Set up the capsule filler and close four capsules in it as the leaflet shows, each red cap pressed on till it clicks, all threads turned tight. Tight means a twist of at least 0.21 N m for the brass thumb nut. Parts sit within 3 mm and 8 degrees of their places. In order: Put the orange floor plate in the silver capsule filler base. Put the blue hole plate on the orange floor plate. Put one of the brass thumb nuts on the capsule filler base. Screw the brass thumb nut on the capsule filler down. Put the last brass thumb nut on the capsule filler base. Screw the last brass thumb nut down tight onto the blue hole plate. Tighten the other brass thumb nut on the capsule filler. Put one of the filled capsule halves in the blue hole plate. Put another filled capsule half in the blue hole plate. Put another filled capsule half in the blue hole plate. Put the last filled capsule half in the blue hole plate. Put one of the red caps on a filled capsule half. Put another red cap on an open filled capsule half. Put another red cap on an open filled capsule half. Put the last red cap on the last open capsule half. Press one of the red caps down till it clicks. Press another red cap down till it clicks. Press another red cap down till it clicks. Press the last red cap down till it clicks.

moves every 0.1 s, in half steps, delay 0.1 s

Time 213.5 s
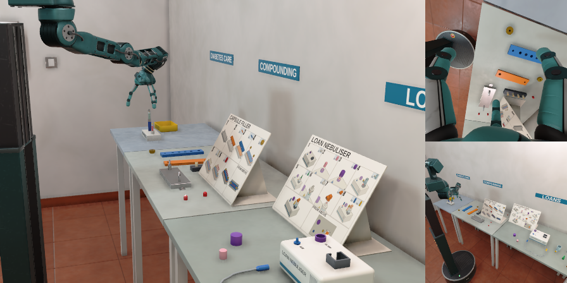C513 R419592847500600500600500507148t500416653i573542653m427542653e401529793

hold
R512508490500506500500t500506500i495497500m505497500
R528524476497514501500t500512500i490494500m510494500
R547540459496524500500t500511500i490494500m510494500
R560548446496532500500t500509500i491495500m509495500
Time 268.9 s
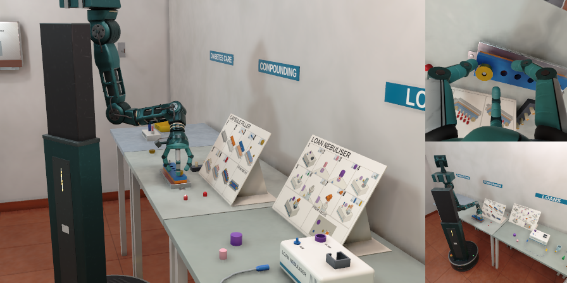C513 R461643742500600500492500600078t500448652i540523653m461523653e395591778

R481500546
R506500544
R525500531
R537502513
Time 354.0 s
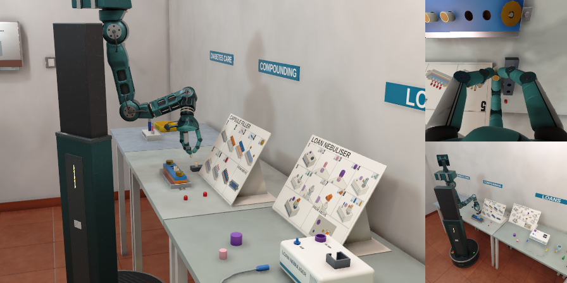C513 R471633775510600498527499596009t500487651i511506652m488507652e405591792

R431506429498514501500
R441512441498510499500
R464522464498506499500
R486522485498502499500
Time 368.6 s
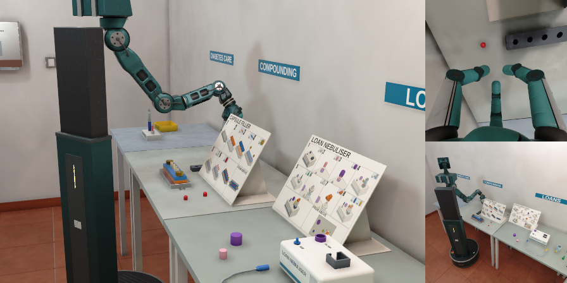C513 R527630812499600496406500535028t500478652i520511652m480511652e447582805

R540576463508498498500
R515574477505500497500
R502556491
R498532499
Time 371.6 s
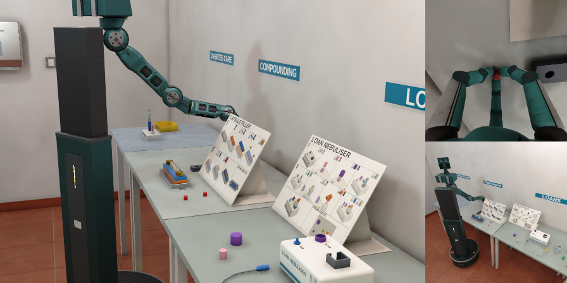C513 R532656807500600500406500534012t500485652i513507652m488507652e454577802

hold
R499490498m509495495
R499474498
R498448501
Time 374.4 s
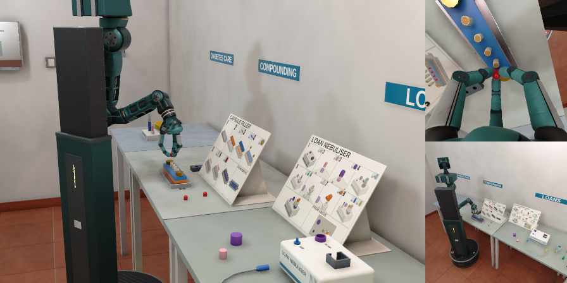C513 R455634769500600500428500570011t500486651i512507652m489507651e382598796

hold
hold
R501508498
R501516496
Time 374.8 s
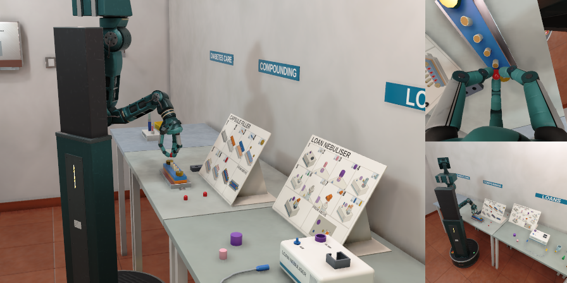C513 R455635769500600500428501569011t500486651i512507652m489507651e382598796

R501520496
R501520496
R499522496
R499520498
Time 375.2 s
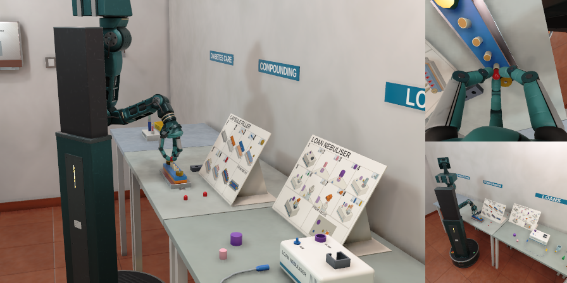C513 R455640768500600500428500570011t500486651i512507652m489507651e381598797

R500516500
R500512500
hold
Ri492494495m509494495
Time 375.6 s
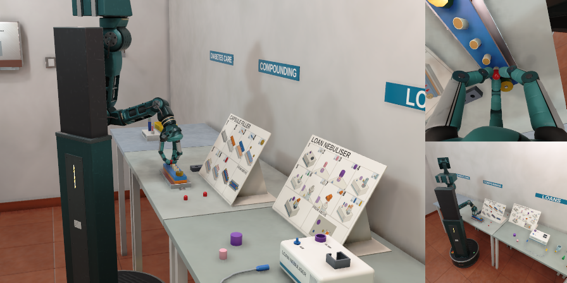C513 R455642768500600500428500569011t500486651i512507652m489507651e380598797

hold
hold
Rt500503499i496497498m504497498
Rt500501500i500500501m501500500
Rt500499500i501500500m499500500
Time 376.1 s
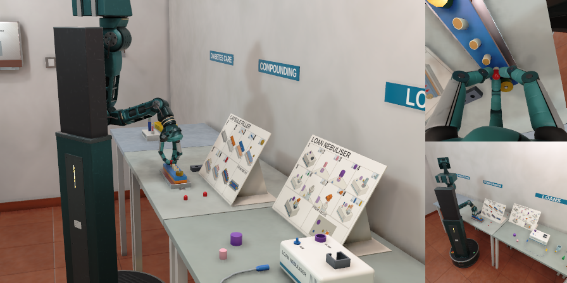C513 R455642768500600500428500570012t500486652i513507652m488507652e380598797

Rt500498500i501501500m499501500
Rt500498499i502501499m498501499
Rt500497500i502501500m498501500
Rt500498500i502501500m498501500
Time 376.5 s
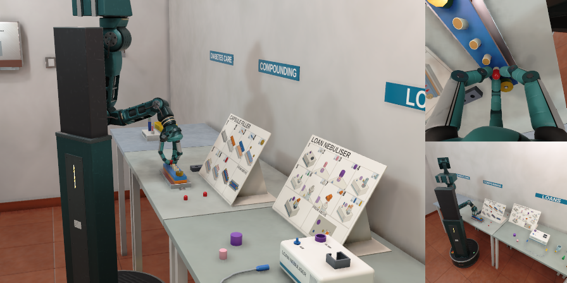C513 R455642768500600500428500570016t500483651i515508652m487508651e380598797

Rt500498500i502501500m497502500
Rt500498501m497502501
Ri502501501
Rm498501501
Rt500499500
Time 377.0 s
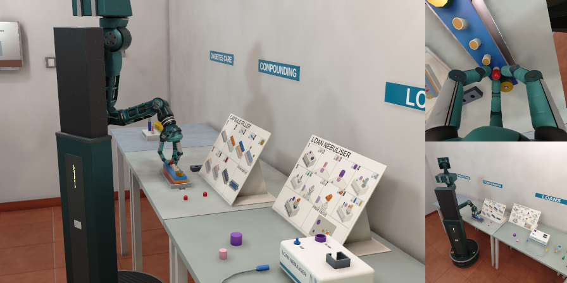C513 R455642768500600500428500570024t500480652i518510653m483510652e380598797

hold
R500490500t500498500i502501500m498501500
R500470500
R510460483500504500500
R529464453500510500500
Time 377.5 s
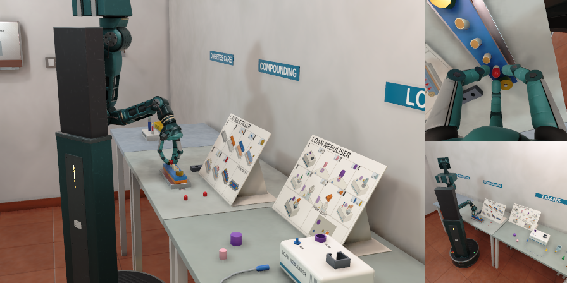C513 R455638767500600500428501570027t500478652i519511653m481511653e382598797

R543478429501514502500
R549492419501516502500
R550498416500516500500
R550500414500516500500
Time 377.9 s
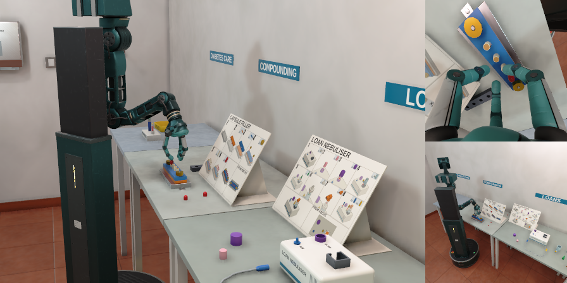C513 R464634752500600500436500577028t500478652i520511653m481511653e399599791

R548500415500516500500
R548498417498518499500
R550498416498518499500
R550500416498516501500
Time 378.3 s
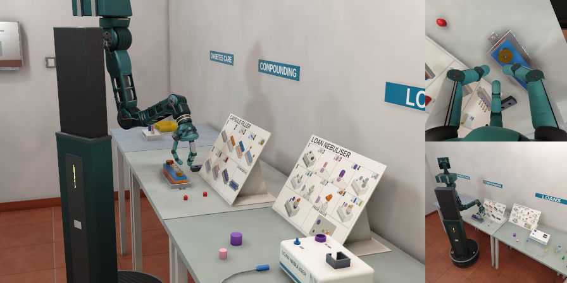C513 R475634734500600500447500584028t500478652i520511653m481511653e415597781

R550504416500516500500
R548508417500516500500
R545520420498516499500
R543536427498516499500
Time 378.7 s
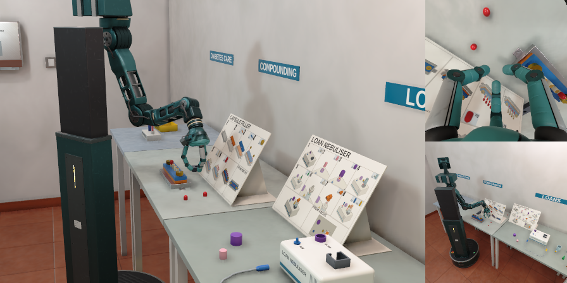C513 R486635716499600501457499590028t500478652i520511653m481511653e428590769

R531546446498512499500
R518546473
R504536493
hold
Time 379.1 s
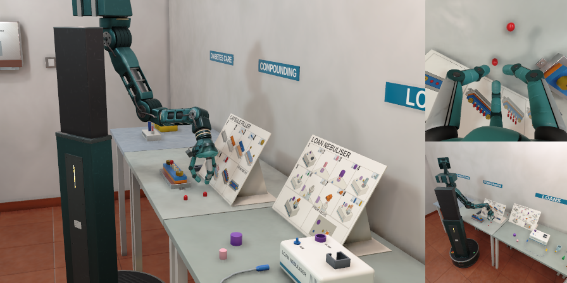C513 R491645706499600500463499593028t500478652i520511653m481511653e433585763

R499504502
R501500502500500500500
hold
hold
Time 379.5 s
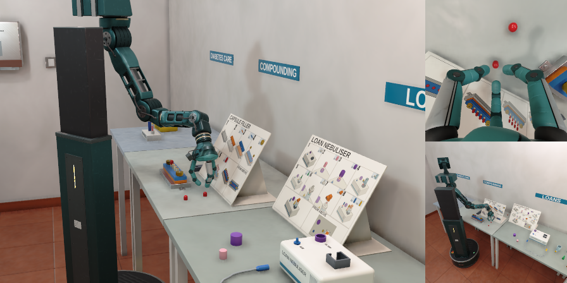C513 R491646706500600500463500593028t500478652i520511653m481511653e433585763

R500514500
R499528498
R499538498
R501538498
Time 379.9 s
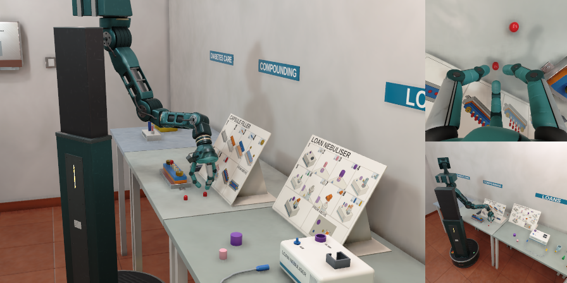C513 R491650706500600500463500593028t500478652i520511653m481511653e434585763

R500532500
R500522500
R501512502
hold
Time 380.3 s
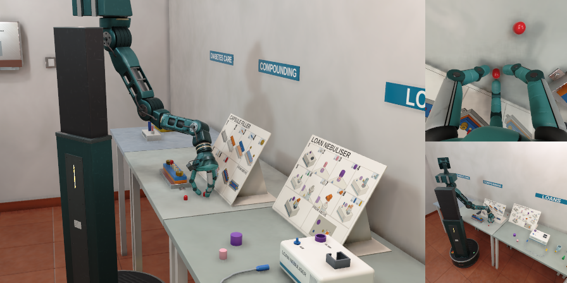C513 R492656706499600500463500593028t500478652i520511653m481511652e435584762

hold
R498502501500498500500
hold
hold
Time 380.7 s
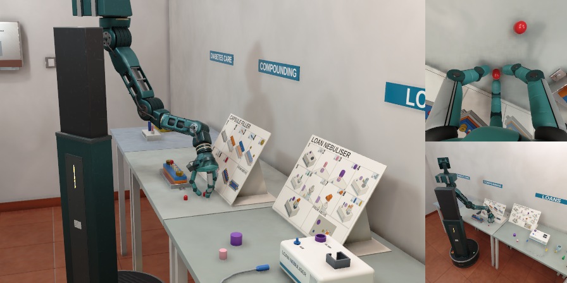C513 R492656706500600500463500593028t500478652i519511652m481511652e435584762

Rt500503500i497499500m502499500
Rt500505500i496497500m504498500
Rt500505500
Rt500505500i495497500m504498500
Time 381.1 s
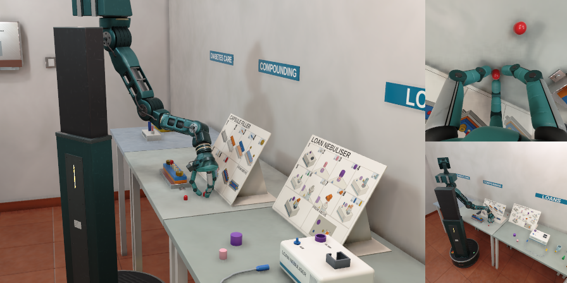C513 R491656706500600500463500593021t500482652i516509653m483510652e434584762

Rt500504500i496497500m504498500
Rt500501500i499499500m501500500
Rt500504498i495497497m505497497
Rt500507497i491495495m509495495
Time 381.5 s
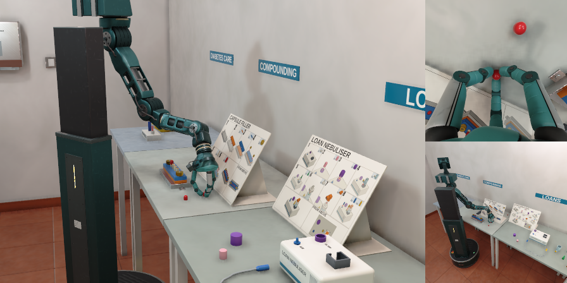C513 R491656706500600500463500593014t500485652i513508652m486508652e434584762

R500498500t500508496i489494494m511494494
R500482500m510494495
R501460502
R495432512500498500500
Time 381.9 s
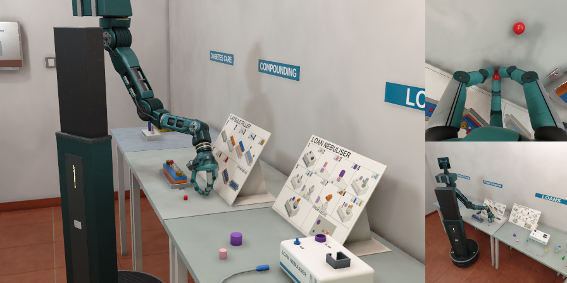C513 R491652706500600500463500593011t500487651i512507651m487507651e434585763

R484414527500496500500
R468422552500492500500
R455442572500486500500
R447464587502484501500
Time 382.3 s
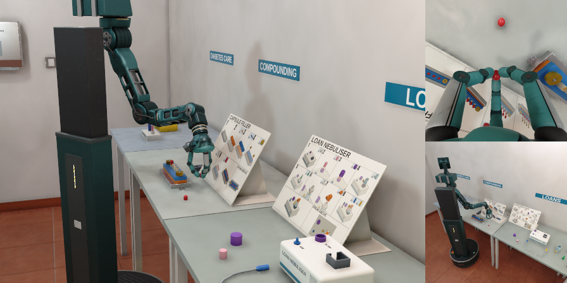C513 R485636716500600499457501590011t500487651i512507651m487507651e426591771

R444478592502484501500
R444490594501482502500
R444496594500482500500
R442500594502482499500
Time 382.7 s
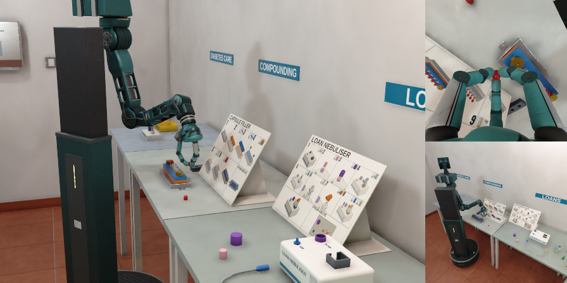C513 R474633736500600499446501584011t500487651i512507651m487507651e411598784

R442500594502484501500
R444500594502484501500
R447500589501484502500
R460506567501488502500
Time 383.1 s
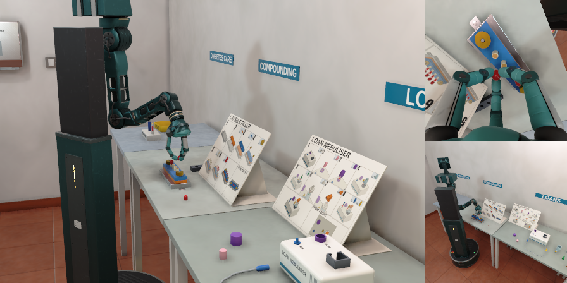C513 R461633756500600499436501577011t500487651i512507651m487507651e394599794

R475510540502492499500
R490508517
R497504505
hold
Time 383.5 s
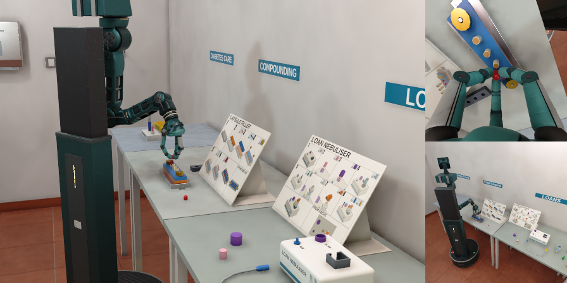C513 R458634761500600500433500574011t500487651i512507651m487507651e388599796

hold
R499506498
R499514496
R498520494
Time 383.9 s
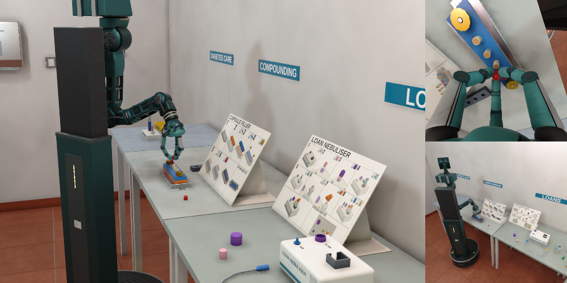C513 R458636761500600500433500574011t500487651i512507651m487507651e387599796

R500520494
R499520496
R499520498
R500518500
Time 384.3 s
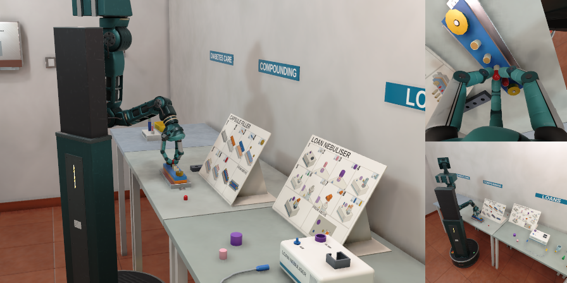C513 R458640760500600500433500574011t500487651i512507651m487507651e387599797

R500512500
R500506500
hold
hold
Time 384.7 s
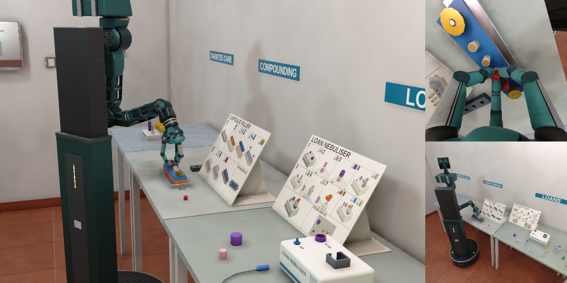C513 R458642760500600500433500574011t500487651i512507651m487507651e386599797

hold
Rt500504499i495497498m505497498
Rt500499500i499500500m501500500
Ri501500500m499500500
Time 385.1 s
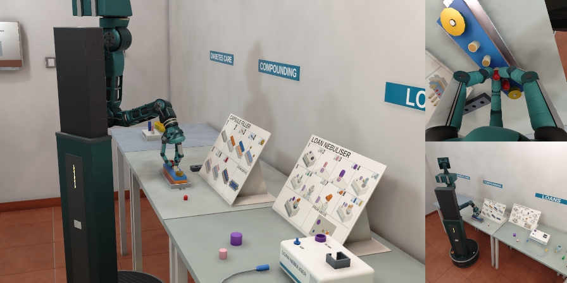C513 R458642760500600500433500574012t500486652i512507652m487508652e386599797

Rt500498500i501501500m499501500
Ri502501499m498501499
Rt500497500i502501500m498501500
Ri502501500m498501500
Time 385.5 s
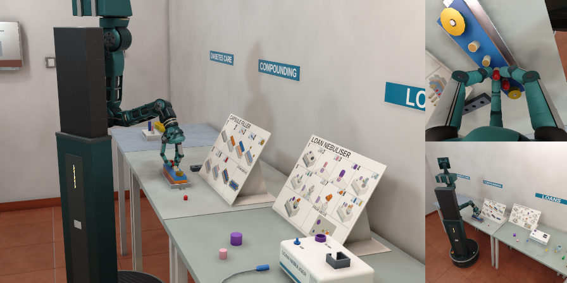C513 R458642760500600500433500574017t500484652i514508651m485509651e386599797

Rt500497500i503502501
Rt500497500m498501500
Rm498501501
hold
Ri501501500
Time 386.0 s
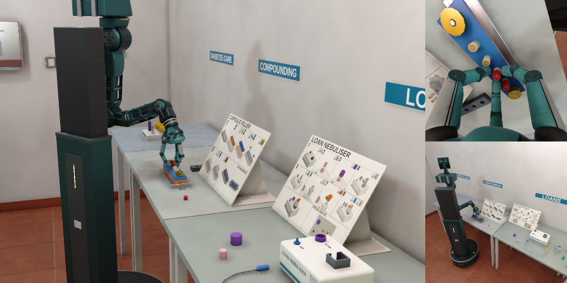C513 R458642760500600500433500574024t500480652i518510652m482510653e386599797

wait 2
R500478500t500498500i502501500m499501500
R502458493500502500500
R510458460500510500500
R517472425501518502500
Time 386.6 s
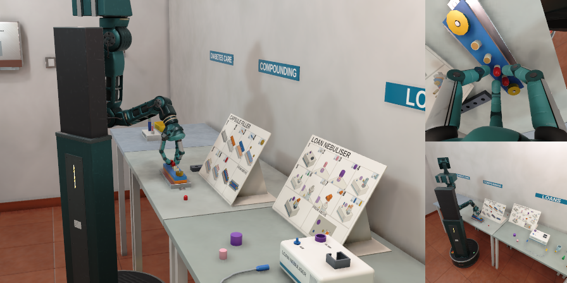C513 R458636758501600500434500575027t500478652i519511652m481511653e390599795

R522488405501520502500
R527496398500522500500
R527498398498524501500
R525498400498524501500
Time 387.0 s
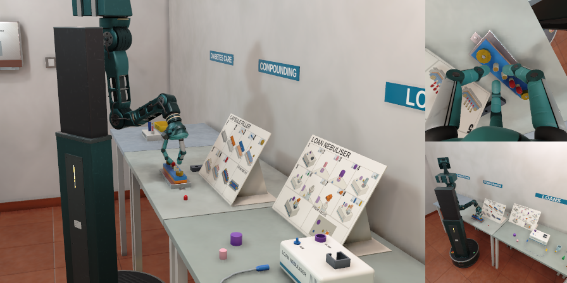C513 R463634738500600501447499585028t500478652i519511652m481511653e405599786

R523500401498524501500
R523502399498524501500
R525504400498522501500
R526510402498522499500
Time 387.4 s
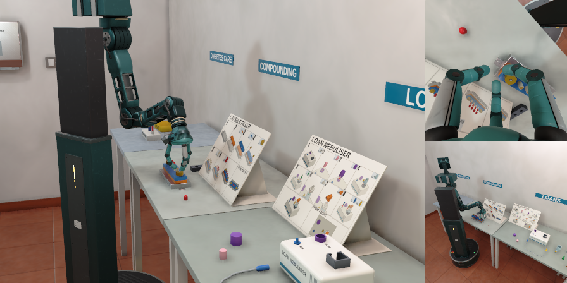C513 R468634716499600501463499593028t500478652i519511652m481511653e417595773

R523526407498522499500
R520542418498520501500
R511548449498512501500
R505544480
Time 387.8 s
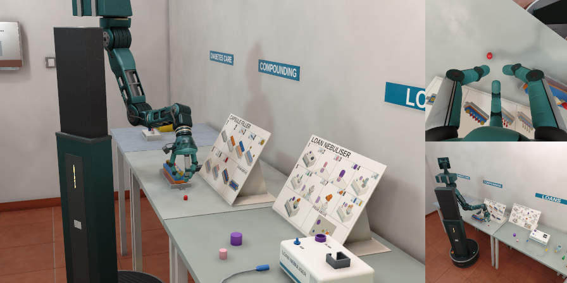C513 R473641697499600501477499597028t500478652i519511652m481511653e425588762

R501528498
hold
R499502502
hold
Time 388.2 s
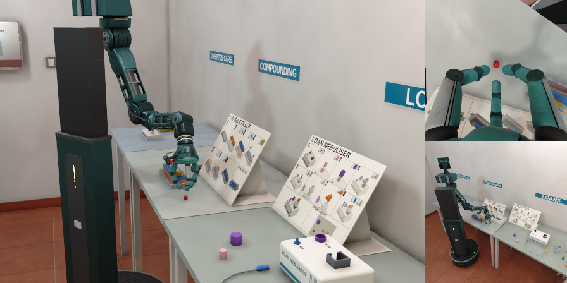C513 R473645696499600500478500598028t500478652i519511652m481511653e425588762

R500502500
R500514500
R498528499
R498536499
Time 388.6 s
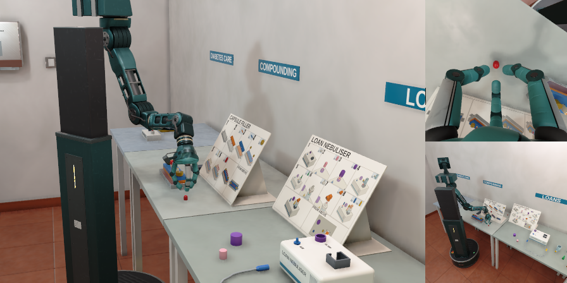C513 R473648696499600500478500598028t500478652i519511652m481511653e425588762

R500538500
R500532500
R500524500
R500512500
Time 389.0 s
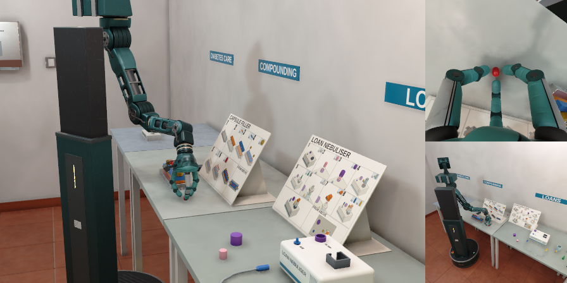C513 R473655696499600500478500598028t500478652i519511652m481511653e425588761

hold
hold
Rt500504500i496498500m504498500
Rt500509500
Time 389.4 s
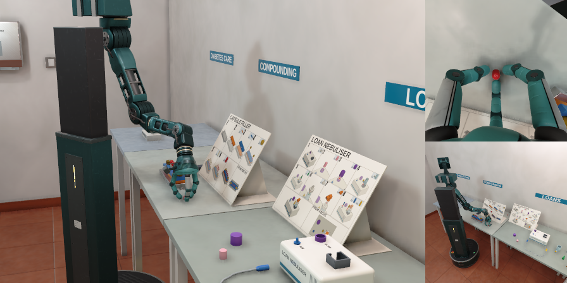C513 R473656696499600500478500598026t500479652i519511652m482511652e425588761

Rt500504500i496498500m504497500
Rt500504500i496498500m504497500
Rt500503500i496498500m504498500
Rt500501500i498499499m502499499
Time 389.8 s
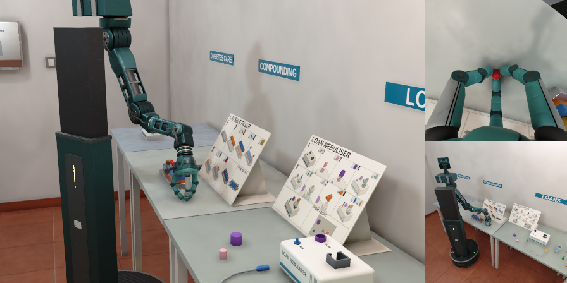C513 R473656696499600500478500598015t500485652i514508653m487508653e425588761

Rt500504498i494497497m506497497
Rt500507496i491495494m510494494
R500492500t500508496i490494494
R500474500i491495496
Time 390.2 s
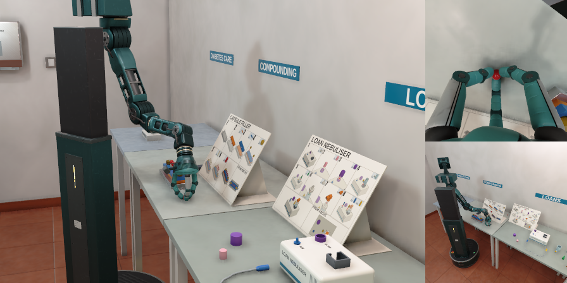C513 R473655696499600500478500598011t500486651i512507651m488507652e425588761

R498450507500498500500
R494424518500496500500
R491418537500490500500
R485430562502482499500
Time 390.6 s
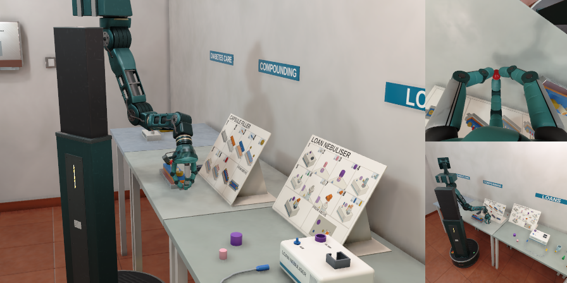C513 R472641700500600499474501597011t500486651i513507652m488507651e423591765

R480452582502478501500
R480470594502474501500
R479484599502472499500
R477492601502472499500
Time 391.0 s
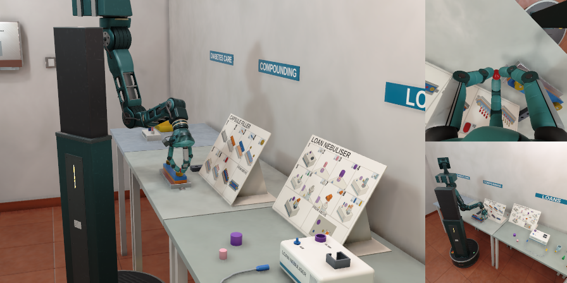C513 R468633719500600500457500590011t500486651i513507652m488507651e414596777

R477496599500472500500
R477498599501472502500
R477500599502474501500
R477500601502474499500
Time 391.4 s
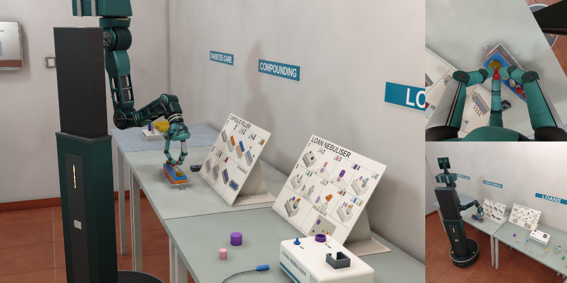C513 R463633740500600499440500580011t500486651i513507652m488507651e402599789

R481502586502476499500
R488508555502484499500
R493510529502492499500
R499506511
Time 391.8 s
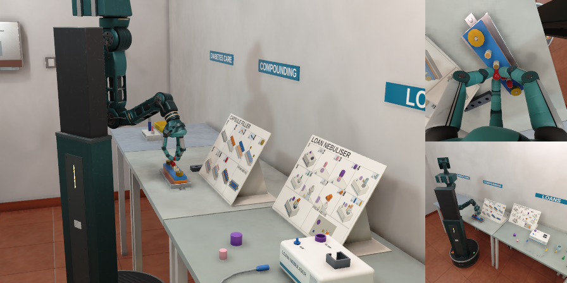C513 R460634754500600500430501572011t500486651i513507652m488507651e392599795

hold
hold
hold
R499508498
